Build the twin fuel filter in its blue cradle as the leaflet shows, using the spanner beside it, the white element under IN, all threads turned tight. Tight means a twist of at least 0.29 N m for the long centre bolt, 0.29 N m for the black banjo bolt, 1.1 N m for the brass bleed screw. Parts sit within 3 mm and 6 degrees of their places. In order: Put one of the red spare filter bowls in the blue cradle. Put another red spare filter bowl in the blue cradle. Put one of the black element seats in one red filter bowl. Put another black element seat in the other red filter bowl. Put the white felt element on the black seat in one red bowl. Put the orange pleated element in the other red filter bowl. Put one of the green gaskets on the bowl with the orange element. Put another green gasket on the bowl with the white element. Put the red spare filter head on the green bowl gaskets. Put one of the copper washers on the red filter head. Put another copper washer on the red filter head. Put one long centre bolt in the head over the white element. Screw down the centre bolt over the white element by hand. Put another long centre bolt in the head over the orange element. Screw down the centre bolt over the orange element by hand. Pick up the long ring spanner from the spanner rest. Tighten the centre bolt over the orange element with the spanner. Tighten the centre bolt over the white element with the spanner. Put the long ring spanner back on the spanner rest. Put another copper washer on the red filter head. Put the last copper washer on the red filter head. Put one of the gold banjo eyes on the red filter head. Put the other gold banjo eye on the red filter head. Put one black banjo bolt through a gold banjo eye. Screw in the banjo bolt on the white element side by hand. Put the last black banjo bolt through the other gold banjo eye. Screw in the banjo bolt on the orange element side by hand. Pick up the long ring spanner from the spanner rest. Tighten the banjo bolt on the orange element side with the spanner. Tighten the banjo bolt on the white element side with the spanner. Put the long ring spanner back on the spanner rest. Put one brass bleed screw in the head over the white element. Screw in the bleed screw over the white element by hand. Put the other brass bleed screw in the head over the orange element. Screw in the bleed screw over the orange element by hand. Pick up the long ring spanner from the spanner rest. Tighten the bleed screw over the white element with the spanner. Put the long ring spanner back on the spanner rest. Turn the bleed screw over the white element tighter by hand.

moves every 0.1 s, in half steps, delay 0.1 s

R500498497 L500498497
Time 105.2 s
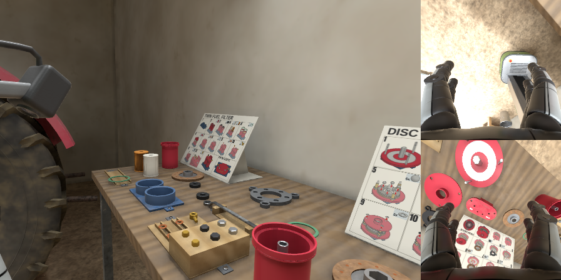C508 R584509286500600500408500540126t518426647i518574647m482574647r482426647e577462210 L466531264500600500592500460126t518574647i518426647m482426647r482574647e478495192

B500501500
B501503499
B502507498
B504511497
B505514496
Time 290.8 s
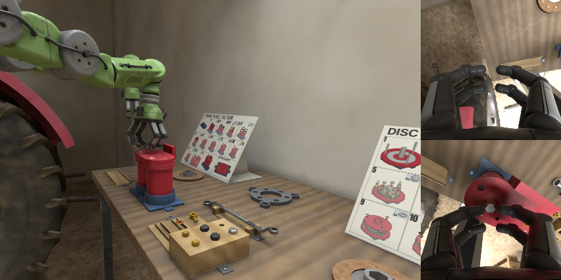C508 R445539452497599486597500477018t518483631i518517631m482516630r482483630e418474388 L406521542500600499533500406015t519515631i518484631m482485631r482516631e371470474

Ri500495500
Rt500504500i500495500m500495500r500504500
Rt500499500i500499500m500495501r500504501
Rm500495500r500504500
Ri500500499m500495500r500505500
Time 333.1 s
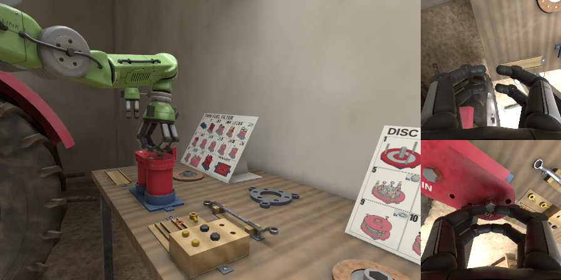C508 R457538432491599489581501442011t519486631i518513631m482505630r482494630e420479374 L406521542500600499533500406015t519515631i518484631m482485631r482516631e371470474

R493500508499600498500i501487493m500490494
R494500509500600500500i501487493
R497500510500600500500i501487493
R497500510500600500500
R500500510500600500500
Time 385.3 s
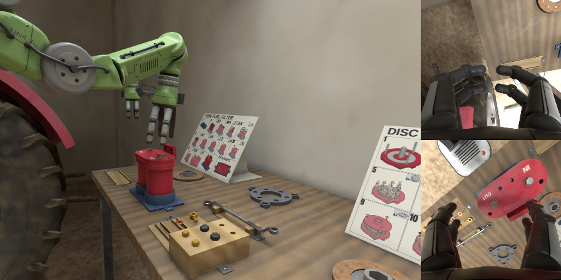C508 R463526432488599503494497600118t518433648i518567649m482567649r482433649e424486373 L406521542500600499533500406015t519515631i518484631m482485631r482516631e371471474

R533508478503466498500t500501499m500501498r500499498
R535508476503466498500t500502499i500499498m500499498r500501498
R535508476505466496500i500497499m500497499r500503499
R535510476504468495500t500503500i500496500m500496500r500504500
R533510478502468496500t500504500i500495500m500495500r500505500
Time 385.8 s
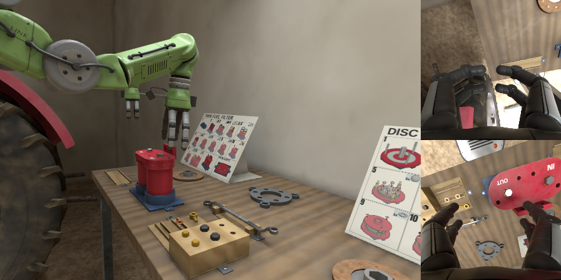C508 R473528427490599503464494593113t518435647i518564647m482565647r482435646e427485371 L406521542500600499533500406015t519515631i518484631m482485631r482516631e371471474

R533510478503466498500t500506500i500495500m500495500r500505500
R534508479503466498500t500502500i500495500m500495500r500505500
R536510478502466496500t500504500i500495500m500495500r500505500
R533510478502466496500t500506500i500495500m500495500r500505500
R535510476503468498500t500504500i500495500m500495500r500505500
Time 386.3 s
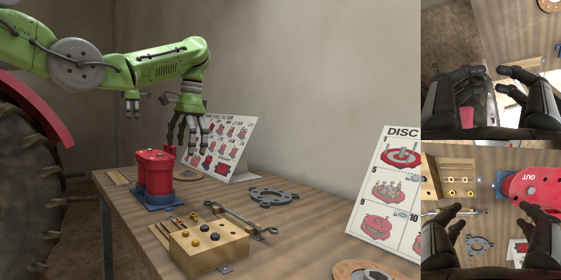C508 R482531422491600501437493577098t518442647i518557647m482557647r482443647e431484370 L406521542500600499533500406015t519515631i518484631m482485631r482516631e371471474

R533510478503468498500t500507500i500495500m500495500r500505500
R535510476504466495500t500503500i500495500m500495500r500505500
R533510478502466496500t500507500i500495500m500495500r500505500
R533510478502466496500t500503500i500495500m500495500r500505500
R534510479502466496500t500501500i500495500m500495500r500505500
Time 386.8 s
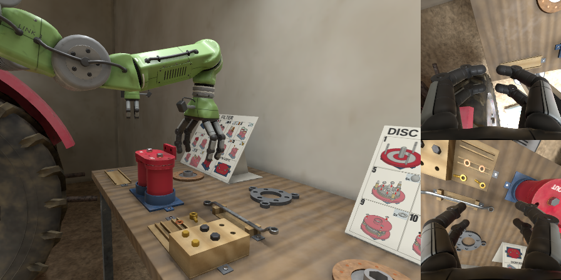C508 R491534416493600501416494554083t518451647i518550647m482550647r482450646e435484369 L406521542500600500533500406015t519515631i518484631m482485631r482516631e371471474

R535510476503468498500t500503500i500495500m500495500r500505500
R534510479503468498500t500502500i500495500m500495500r500505500
R533512478502466496500t500505500i500495500m500495500r500505500
R533510478502466496500t500503500i500495500m500495500r500505500
R532512479500466497500t500505500i500495500m500495500r500505500
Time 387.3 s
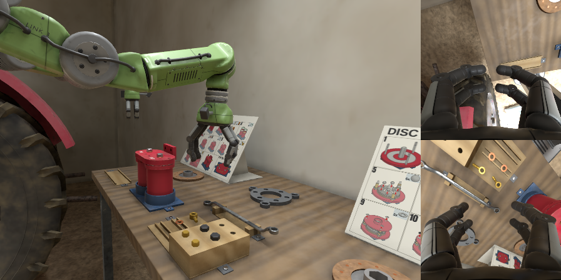C508 R502538411495600501403494523071t518455647i518542647m482543646r482457646e439482368 L406521542500600500533500406015t519515631i518484631m482485631r482516631e371471474

R530514480500466497500t500508500i500495500m500495500r500505500
R530516480502466496500t500505500i500495500m500495500r500505500
R530520480502468496500t500504500i500495500m500495500r500505500
R528520481502468496500t500505500i500495500m500495500r500505500
R525522484500466497500i500495500m500495500r500505500
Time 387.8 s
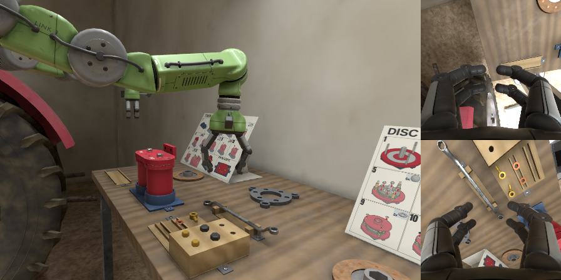C508 R509543407497600501400497495058t518462647i518536647m482537647r482463646e444481368 L406521542500600500533500406015t519515631i518484631m482485631r482516631e371471474

R522526483500466497500t500505500i500495500m500495500r500505500
R522530486502466496500t500505500i500495500m500495500r500505500
R519534486502466496500t500504499i500496499m500496499
R516538488500466497500t500508498i500490498m500490498r500510498
R513544490500466497500t500504500i500496500m500496500r500504500
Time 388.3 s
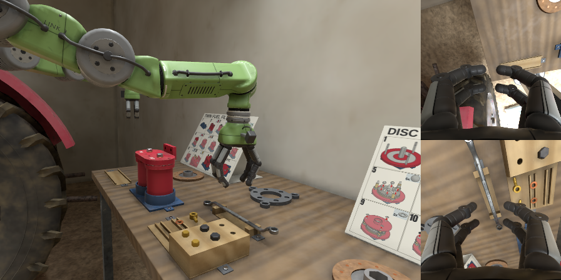C508 R515551404498600500407498464043t518470646i518529646m482529646r482470646e448482368 L406521542500600500533500406015t519515631i518484631m482485631r482516631e371471474

R510550493499466496500t500504501i500496501m500496501r500504501
R505552494499470496500t500499501i500500501m500501501r500500501
R501534494500480497500t500504499i500493499m500493499r500507499
Rt500502500i500499500m500499500r500501500
R499498498t500505499i500495499m500495499r500505499
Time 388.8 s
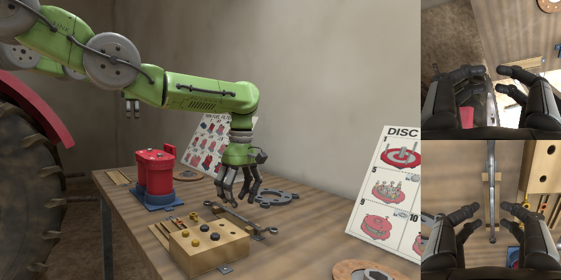C508 R517561402500600500417499445031t518475646i518522646m482523646r482477646e449483368 L406521542500600500533500406015t519515631i518484631m482485631r482516631e371471474

Rt500500501i500503501m500502501r500498501
R497500500t500502500i500500501m500499500r500501500
R496514501t500502500i500497500m500497500r500504500
R491528502t500502500i500498500m500498500r500502500
R490536503t500503499i500495499m500496499r500505499
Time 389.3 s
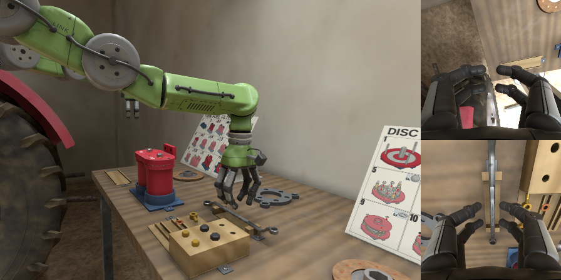C508 R516564403500600500416500445027t518478646i518521646m482521646r482479646e449484369 L406521542500600500533500406015t519515631i518484631m482485631r482516631e371471474

R491534504502502499500t500510497i500486496m500487496r500513496
R493528500t500502500i500497500m500498500r500503500
R496522498t500505499i500492498m500492498r500508498
R499512498t500496502i500507502m500506502r500493502
Rm500505502
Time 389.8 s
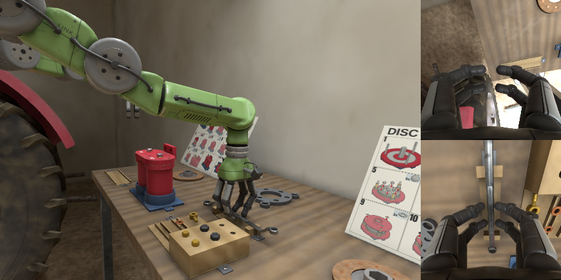C508 R515571404500600500416500446014t518483645i518514645m482514645r482486645e450485369 L406521542500600500533500406015t519515631i518484631m482485631r482516631e371471474

Ri500508502m500507502r500493502
R498498497t500502500i500499501m500500501r500501501
Rt500505500i500496500m500496500r500504500
Rr500505500
Rt500504500i500495500m500495500r500505500
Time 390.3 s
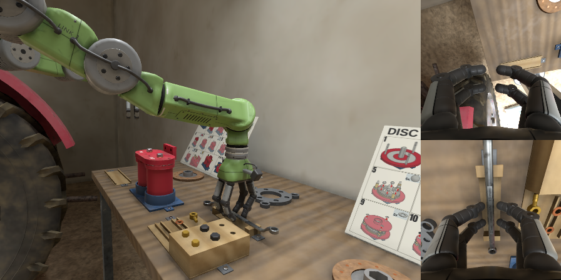C508 R515571404500600500416500446016t518485646i518516647m482517646r482484646e449485369 L406521542500600500533500406015t519515631i518484631m482485631r482516631e371471474

Rt500505500i500495500m500496500r500504500
Ri500495500m500496500r500505500
Rt500499500i500495500m500495500r500505500
Rt500505498i500492497m500493497r500507497
Rt500517492i500477488m500477489r500522489
Rt500527485i500464477m500465478r500535477
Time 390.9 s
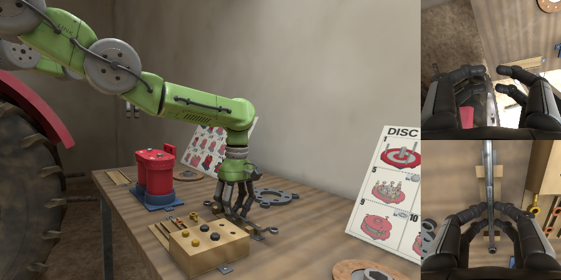C508 R515572404500600500416500446008t518488646i518511647m482512646r482488646e449485369 L406521542500600500533500406015t519515631i518484631m482485631r482516631e371471474

Rt500529482i500461473m500462474r500539473
Rt500528483
hold
Rr500537475
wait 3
R499496498
hold
hold
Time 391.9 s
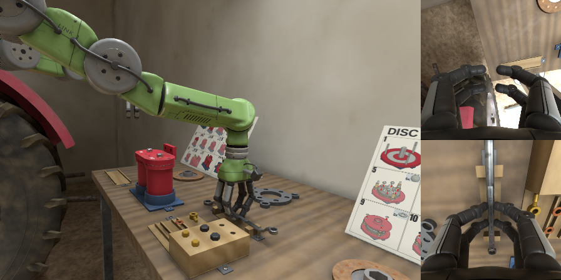C508 R515571404500600500416500446006t518489645i518511646m482511646r482489646e449485369 L406521542500600500533500406015t519515631i518484631m482485631r482516631e371471474

hold
R497488500
R497478500
R499464498
R498448497
R499424498500498500500
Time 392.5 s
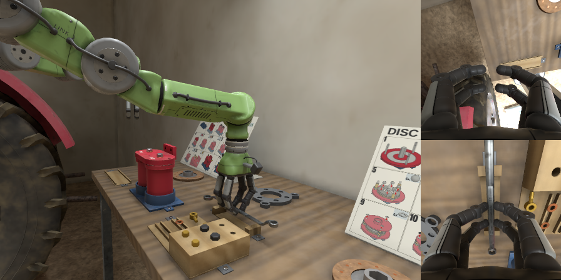C508 R515565404501600500416501446006t518489645i518511646m482511646r482489646e447485368 L406521542500600499533500406015t519515631i518484631m482485631r482516631e371471474

R495404504498494501500
R490396513500486503500
R481398524500478503500
R471410542501462504500
R461424559500446507500
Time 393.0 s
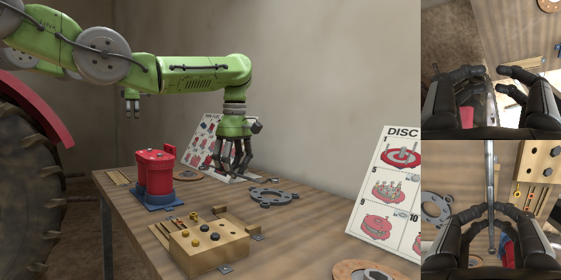C508 R511540409500600501426500432006t518489645i518511646m482511646r482489646e445479370 L406521542500600500533500406015t519515631i518484631m482485631r482516631e371471474

R454446572500434507500
R448462581500428507500
R445476581503428508500
R451486574505432506500
R458502564505440506500
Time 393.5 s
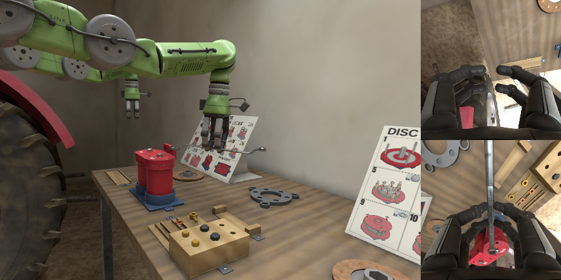C508 R497531432493600500485499401006t518489645i518511646m482511646r482489646e443471380 L406521542500600500533500406015t519515631i518484631m482485631r482516631e371471474

R465514551504452505500
R480514527504472502500
hold
R498498497
hold
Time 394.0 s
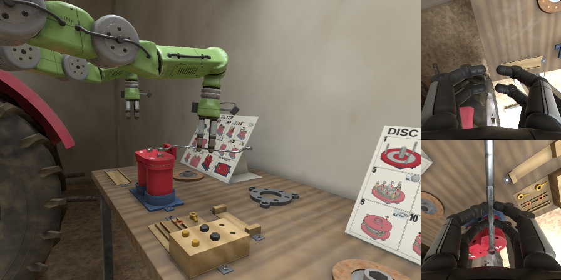C508 R494534437492600500503500400006t518489645i518511646m482511646r482489646e443470384 L406521542500600500533500406015t519515631i518484631m482485631r482516631e371471474

hold
R497504500500498500500
R497512502499496498500
R498512501
R499506498502498499500
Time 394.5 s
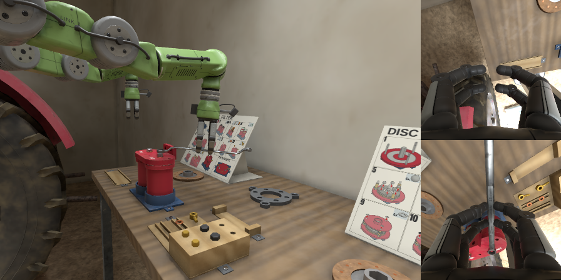C508 R494536438492600499504499400006t518489645i518511646m482511646r482489646e443471384 L406521542500600499533500406015t519515631i518484631m482485631r482516631e371471474

R498502497
R494500495
R489498496
R489498496
R490492497500500493500
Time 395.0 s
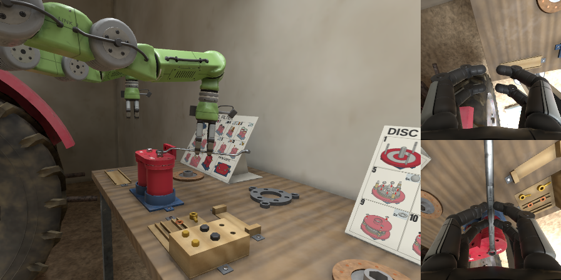C508 R493536438493600500505500400006t518489646i518511646m482511645r482490645e441472383 L406521542500600500533500406015t519515631i518484631m482485631r482516631e371471474

R492486499500500487500
R493484498501500484500
R495484496500500487500
R499488496500500490500
R505494496500500493500t500527484i500461472
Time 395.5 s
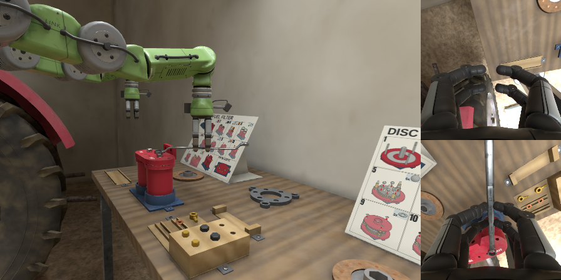C508 R492533438503600500505500400006t518489645i518511646m482511645r482489645e436474381 L405521542500600499533500406015t519515631i518484631m482485631r482516631e371471474

R506500498
R504502499501500502500
R500504497
R496504495500500503500
hold
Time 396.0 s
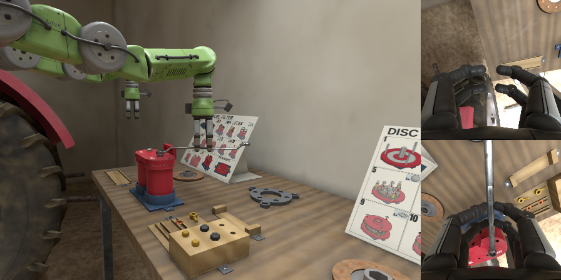C508 R492534438502600500505500400006t518489646i518511646m482511645r482489645e437474382 L406521542500600499533500406015t519515631i518484631m482485631r482516631e371471474

R498500497
R499500498
hold
hold
R498494497
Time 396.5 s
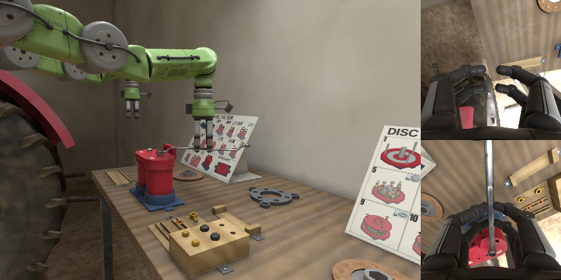C508 R492534438502600500505500400006t518489646i518511646m482511645r482489645e438474382 L406521542500600500533500406015t519515631i518484631m482485631r482516631e371471474

R498488497
R498486497
R499488498501500502500
R505500506500494510500
R508512514499486518500
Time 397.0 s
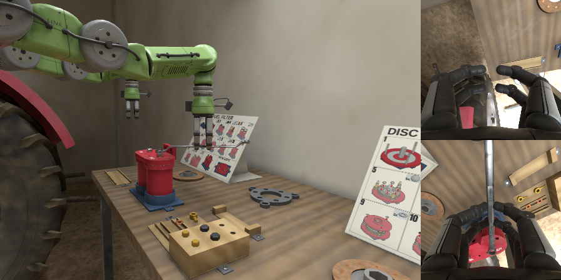C508 R492533438499600500507500400006t518489646i518511646m482511645r482489645e439472383 L405521542500600500533500406015t519515631i518484631m482485631r482516631e371471474

R507516510
R502514503501496504500
R498510497
R496502495
R495500494
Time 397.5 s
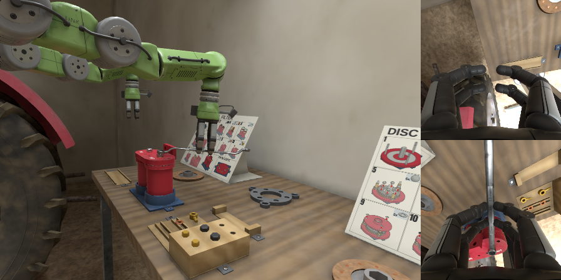C508 R493536440493600499512500401006t518489646i518511646m482511645r482489645e443470386 L406521542500600500533500406015t519515631i518484631m482485631r482516631e371471474

R494498495
R492498496
R490498497
R490494497501500494500
R488488497502500489500
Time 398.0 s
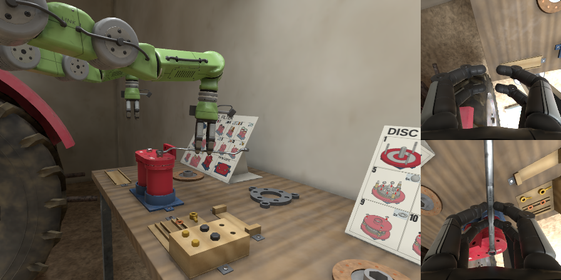C508 R493536440494600499512500401006t518489646i518511646m482511645r482489645e441471385 L406521542500600499533500406015t519515631i518484631m482485631r482516631e371471474

R488484497502500486500
R489484496500500487500
R492488496500500490500e488500497
R496496498501500494500e494498499
R504498499e505496504
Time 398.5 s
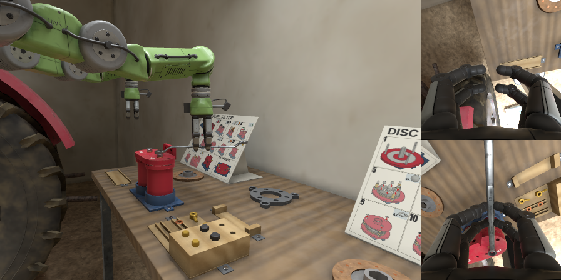C508 R491533440504600500512500401006t518489646i518511646m482511645r482489645e436473383 L405521542500600499533500406015t519515631i518484631m482485631r482516631e371470474

R505504496500500503500
R502504496
R498502497501500502500
R498502497501500502500
hold
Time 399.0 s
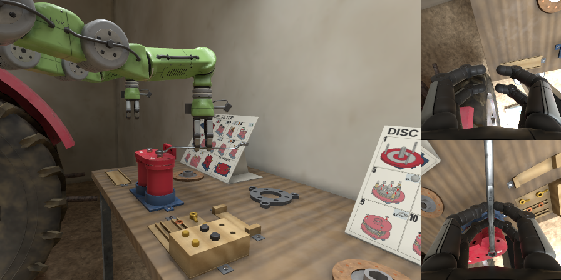C508 R492534440502600500512500401006t518489646i518511646m482511645r482489645e438472383 L406521542500600499533500406015t519515631i518484631m482485631r482516631e371470474

R499500496500500500500
hold
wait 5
R499500496
hold
hold
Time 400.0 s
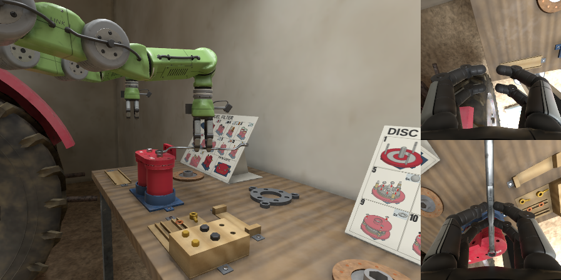C508 R492534440501600500512500401006t518489646i518511646m482511645r482489645e438472383 L406521542500600499533500406015t519515631i518484631m482485631r482516631e371470474

hold
R499494498
R499488498
R500486497
R499488496500502500500
R503494488501508504500
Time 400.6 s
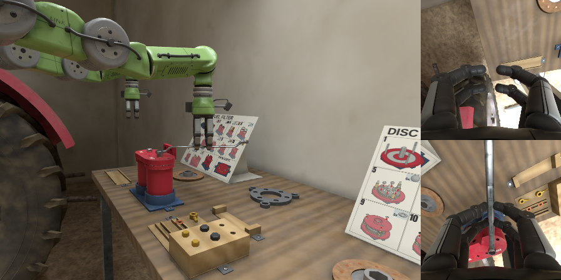C508 R492532440501600500511500401006t518489646i518511646m482511645r482489645e438472383 L406521542500600499533500406015t519515631i518484631m482485631r482516631e371470474

R507502480500514510500
R511508474500518513500
R509508476498518511500
R507512482499512506500
R502512493
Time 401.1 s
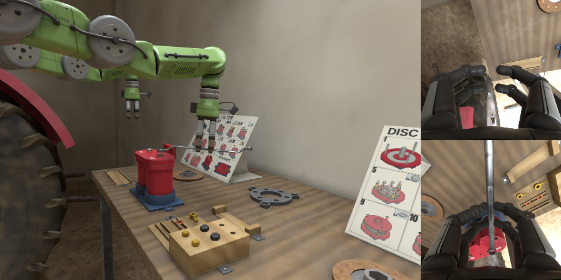C508 R494535435493600500498500400006t518489646i518511646m482511645r482489645e442471382 L406521542500600500533500406015t519515631i518484631m482485631r482516631e371470474

R498510497
R496504498
R495502496
R492500496
R490498497
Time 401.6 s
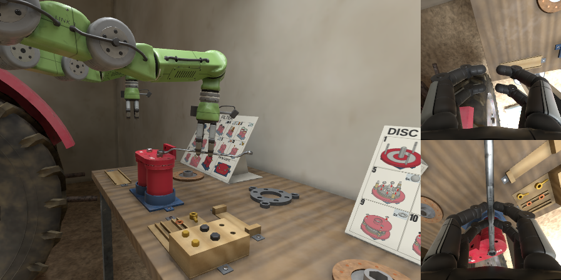C508 R493537435493600500498500400006t518489646i518511646m482511645r482489645e441472382 L406521542500600499533500406015t519515631i518484631m482485631r482516631e371470474

R490498497
R493492498501500494500m500463476
R493486498500500490500
R493482498499500486500
R495482496499500486500
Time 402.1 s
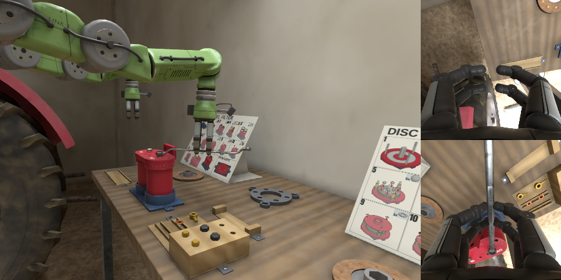C508 R492535435499600500498500400006t518489646i518511646m482511645r482489645e438474380 L406521542500600499533500406015t519515631i518484631m482485631r482516631e371470474

R498486497500500490500
R500492497501500494500
R503500498
R505504496500500503500
R502502496
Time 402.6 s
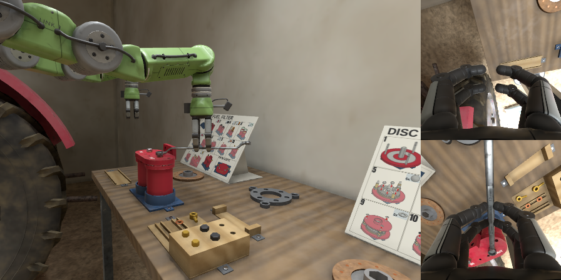C508 R492534435503600500498500400006t518489646i518511646m482511645r482489645e436475380 L405521542500600499533500406015t519515631i518484631m482485631r482516631e371470474

R500500497500500503500
R500500497
R502500496501500502500
hold
hold
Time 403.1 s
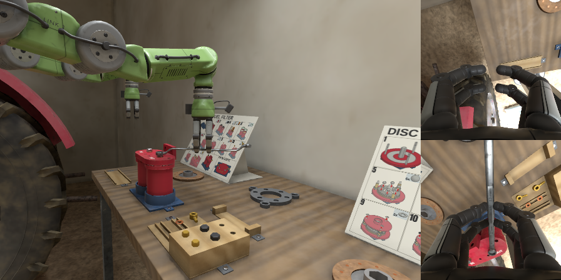C508 R493534435501600500498500400006t518489646i518511646m482511645r482489645e437474380 L406521542500600500533500406015t519515631i518484631m482485631r482516631e371470474

R500498497
hold
R501498494500502500500
R499498478500516500500
R496498461500530500500
R493498453500538500500
R490498453500540500500
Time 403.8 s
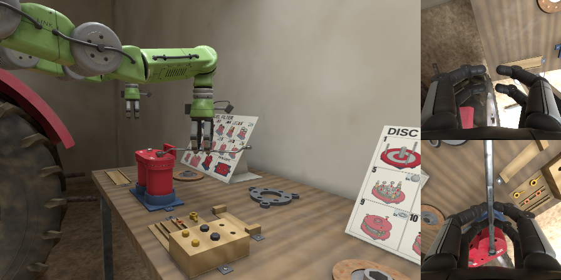C508 R492534428501600500477500403006t518489646i518511646m482511645r482489645e435477376 L406521542500600499533500406015t519515631i518484631m482485631r482516631e371470474

R487498452500540500500
R484498455500538500500
R481500457498538501500
R479500458498538501500
R475500459498538501500
